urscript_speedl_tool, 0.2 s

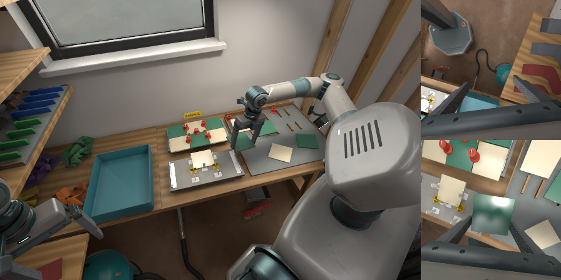R 117 685 655, -15 99 -3, 90 15 40, 107. L -371 502 138, 0 100 0, -76 0 -65, 128. Base. Camera 817, -4 70 71, 100 6 0

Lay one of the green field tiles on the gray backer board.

speedl(in_tool([-0.070, -0.228, 0.033, 0.18, 0.01, 0.19]), a=5) # right
rq_move(61) # right
speedl(in_tool([0.000, 0.002, 0.001, 0.00, 0.00, 0.00]), a=5) # left
rq_move(0) # left
set_base([0.000, 0.000, 0.00])
